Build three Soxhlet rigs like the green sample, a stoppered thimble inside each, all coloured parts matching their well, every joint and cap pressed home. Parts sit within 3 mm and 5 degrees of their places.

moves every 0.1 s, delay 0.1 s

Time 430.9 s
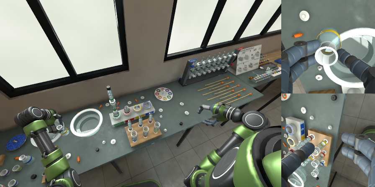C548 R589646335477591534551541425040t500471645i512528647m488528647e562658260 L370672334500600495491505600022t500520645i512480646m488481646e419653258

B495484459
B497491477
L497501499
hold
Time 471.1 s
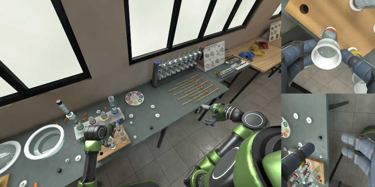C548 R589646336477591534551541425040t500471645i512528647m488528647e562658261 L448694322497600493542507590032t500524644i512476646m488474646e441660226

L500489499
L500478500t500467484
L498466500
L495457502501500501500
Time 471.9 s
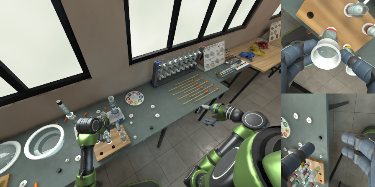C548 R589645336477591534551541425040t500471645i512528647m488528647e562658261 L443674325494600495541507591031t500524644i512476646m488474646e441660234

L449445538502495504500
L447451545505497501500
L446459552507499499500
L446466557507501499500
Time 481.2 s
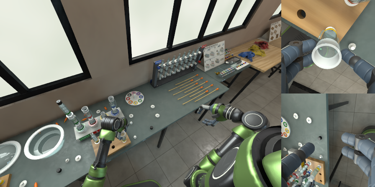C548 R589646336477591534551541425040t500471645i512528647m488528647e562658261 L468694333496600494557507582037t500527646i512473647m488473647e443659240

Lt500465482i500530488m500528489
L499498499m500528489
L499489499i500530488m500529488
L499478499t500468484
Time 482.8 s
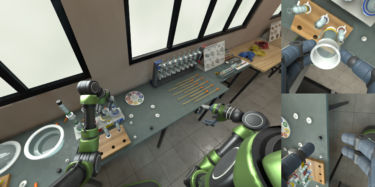C548 R589646335477591534551541425040t500471645i512528647m488528647e562658260 L442654357495599487558514580032t500523644i512475646m488474646e438646279

L455489547
L464501537504502500500
L476513523
L487518511501501500500
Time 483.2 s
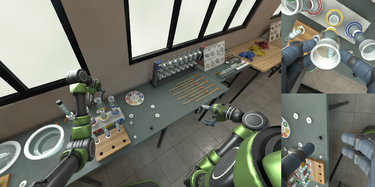C548 R589646335477591534551541425040t500471645i512528647m488528647e562658260 L428650373495600494559508580032t500523644i512475646m488474646e432638290

L495515503
L499509500
hold
L500500499500500500500
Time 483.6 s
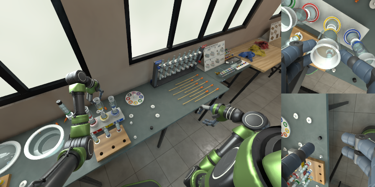C548 R589646335477591534551541425040t500471645i512528647m488528647e562658260 L424655376495600494560508580032t500523644i512475646m488474646e430638290

hold
hold
L500500499
L500502499499500500500
L500504499
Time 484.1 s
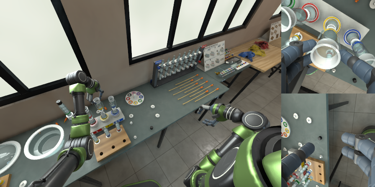C548 R589646335477591534551541425040t500471645i512528647m488528647e562658260 L424655376495600494560508580032t500523644i512475646m488474646e430638290

L500505499
L500505499
L500505499499500500500t500469485m500530488
L500505499
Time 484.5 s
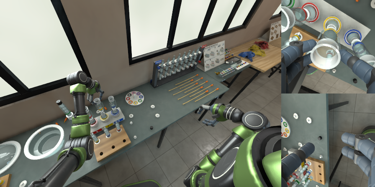C548 R589646335477591534551541425040t500471645i512528647m488528647e562658260 L424657377495600493560509580032t500523644i512475646m488474646e430638290

L500505499
L500506499
L500507499
L500507499
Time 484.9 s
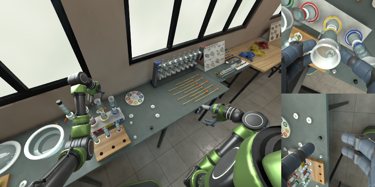C548 R589646335477591534551541425040t500471645i512528647m488528647e562658260 L425659377495600492560509579032t500523644i512475646m488474646e431638290

L500507499
L499507499
L499507499
L499507498
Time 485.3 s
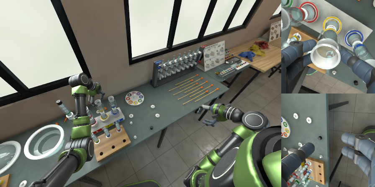C548 R589646335477591534551541425040t500471645i512528647m488528647e562658260 L425661377495600492560509579032t500523644i512475646m488474646e431639289

L500507498
L500507498
L500507499
L500507499
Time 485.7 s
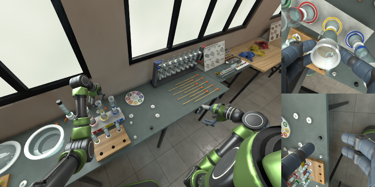C548 R589646335477591534551541425040t500471645i512528647m488528647e562658260 L425664377495600492560509579032t500523644i512475646m488474646e431640288

L500507499
L500508498
L499510498
L499512499
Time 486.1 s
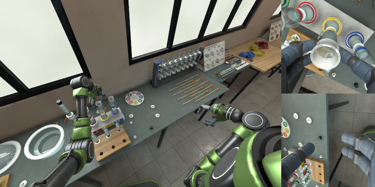C548 R589646335477591534551541425040t500471645i512528647m488528647e562658260 L425665377495600493560509580032t500523644i512475646m488474646e431640288

R499500500 L499514499
L499516498t500467484i500529489m500528490
L499518498
L499520498
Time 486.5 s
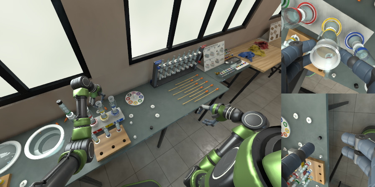C548 R589646336477591534551541425040t500471645i512528647m488528647e561658261 L424666378494600493560509580031t500523643i512474646m488474646e431640289

L499500500500500500500
L499500499
hold
L499501499500500499500
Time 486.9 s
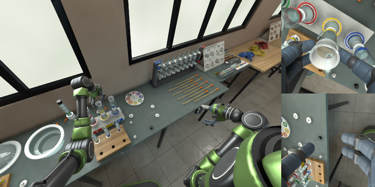C548 R589646336477591534551541425040t500471645i512528647m488528647e561658261 L424665378494600493560509579031t500522643i512474646m488473646e431640289

hold
hold
L500501496t500478491i500520494m500520494
L500500497t500495498i500505499m500505499
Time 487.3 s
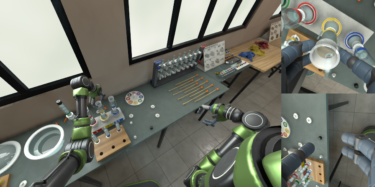C548 R589646335477591534551541425040t500471645i512528647m488528647e562658260 L424665377494600493560509579032t500522643i512474646m488473646e431640288

L500499498t500501500i500499500m500499500
L500497498t500502500i500498500m500498500
L500490498t500502500i500497500m500497500
L500480498500501500500t500505500i500495500m500495500
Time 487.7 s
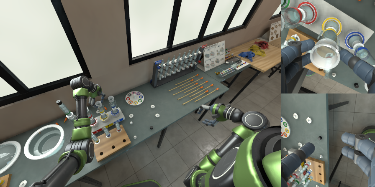C548 R589646335477591534551541425040t500471645i512528647m488528647e562658260 L425665377495600493560509579036t500525644i512472647m488471646e431640288

L503469497500504499500t500508501i500495500m500495500
L509464495501508498500i500497500m500497500
L524469490500515496500t500505501
L540480485498522495500t500502501
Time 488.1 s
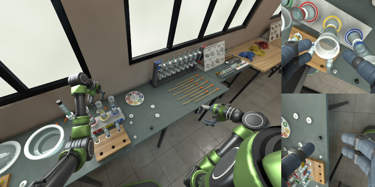C548 R589646335477591534551541425040t500471645i512528647m488528647e562658260 L426658376495600493563509577048t500532644i512467646m488467646e431638290

L556500482496525495500
L564519483494525497500
L566538488494519501500t500501500
L564551494495513504500
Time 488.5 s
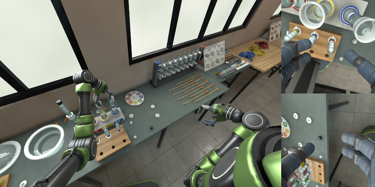C548 R589646335477591534551541425040t500471645i512528647m488528647e562658260 L440655372498600491580507560050t500534645i512467646m488467646e435639290

L559561498497507506500
L555567500499504507500
L551570501501500506500
L547573500502497503500
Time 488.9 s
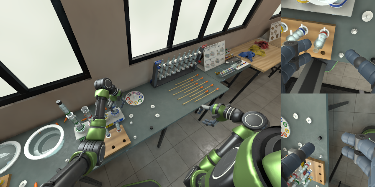C548 R589646335477591534551541425040t500471645i512528647m488528647e562658260 L460672370491599487586515550051t500535645i512467646m488467646e444641287

L542575500504493500500
L537575500505490497500
L530572499506489496500
L522566498506489496500
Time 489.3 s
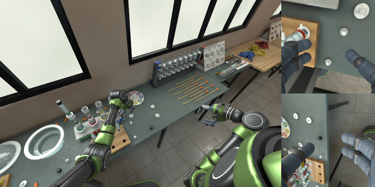C548 R589646335477591534551541425040t500471645i512528647m488528647e562658260 L474696371489599488583516554051t500535645i512467646m488467646e450644283

L513553498506491497500
L506540498
L502523499503496499500
hold
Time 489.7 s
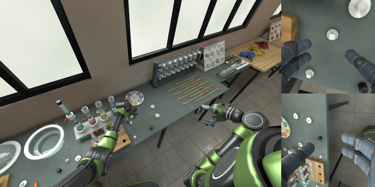C548 R589646335477591534551541425040t500471645i512528647m488528647e562658260 L480715370493599492577510563051t500535645i512467646m488467646e452645280

hold
L499500499
hold
hold
L498508501501501500500t500492500i500508500m500508500
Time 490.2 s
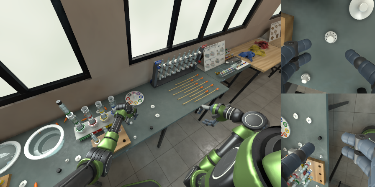C548 R589646335477591534551541425040t500471645i512528647m488528647e562658260 L480718371494600493576509564051t500535645i512467646m488467646e452645279

L498517503t500488500i500512500m500511500
L498523503t500488500i500512500m500512500
L499523502501500500500t500497500i500502500m500502500
L499516500t500486495i500511497m500511497
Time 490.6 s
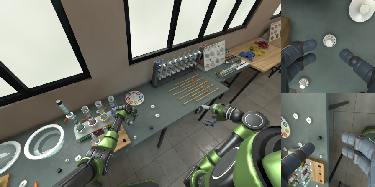C548 R589646335477591534551541425040t500471645i512528647m488528647e562658260 L480722372494600494577509564031t500525645i512477647m488476646e452644281

Lt500498500i500501500m500502500
Lt500487496i500511497m500510497
Lt500502502i500499501m500500501
Lt500494499i500506499m500505499
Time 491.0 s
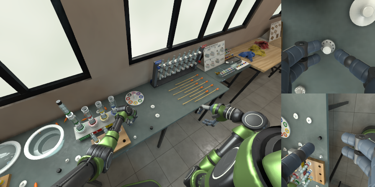C548 R589646335477591534551541425040t500471645i512528647m488528647e562658260 L480726372494600495576508564018t500517644i512482645m488482645e452644282

Lt500486494i500512496m500512496
Lt500499502i500502502m500502502
Lt500507503i500496502m500500503
Lm500498503
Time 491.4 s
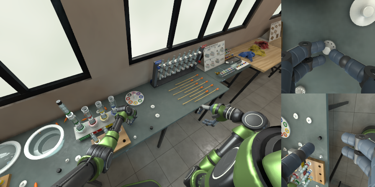C548 R589646335477591534551541425040t500471645i512528647m488528647e562658260 L480726372494600495576508564004t500510642i512487645m488491643e452644282

Lm500503501
Lm500505500
Li500499500m500505500
Lm500505500
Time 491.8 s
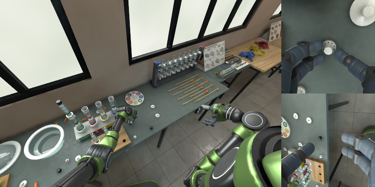C548 R589646335477591534551541425040t500471645i512528647m488528647e562658260 L480726372494600495576508564014t500518645i512483647m488490647e452644282

Lt500499500i500502500m500501500
Lt500495499i500505499m500503499
Lt500496500i500505500m500503500
Lt500496500i500505500
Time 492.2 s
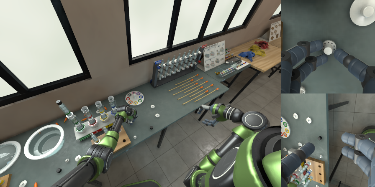C548 R589646335477591534551541425040t500471645i512528647m488528647e562658260 L480726372494600495576508564010t500517645i512485646m488493647e452644282

Lt500497500i500504500
Lt500496501i500505500
Lt500499499i500501499m500502499
Lt500496498i500504498m500504498
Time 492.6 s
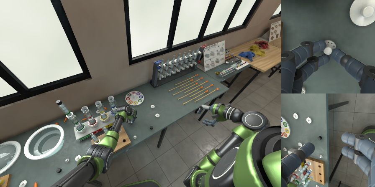C548 R589646335477591534551541425040t500471645i512528647m488528647e562658260 L480726372494600495576508564003t500513645i512489647m488496647e452644282

Lt500494496i500506497m500506497
L499493499500501501500
L499480500500503501500t500495498i500507498
L495462500501509505500
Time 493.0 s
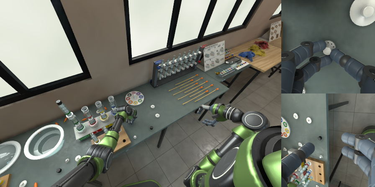C548 R589646335477591534551541425040t500471645i512528647m488528647e562658260 L480726372493600495577509564000t500511644i512489646m488501645e452644282

L488444499502517510500i500507497m500502499
L475434496505523516500
L461431492508526520500t500494498i500507497
L448436487510522521500
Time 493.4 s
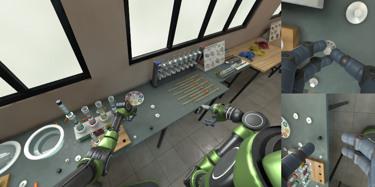C548 R589646335477591534551541425040t500471645i512528647m488528647e562658260 L477711372484599499584514552000t500512644i512489646m488501644e452646279

L437445480511516519500
L430455473510507513500
L425465465509497506500
L423473460506489498500
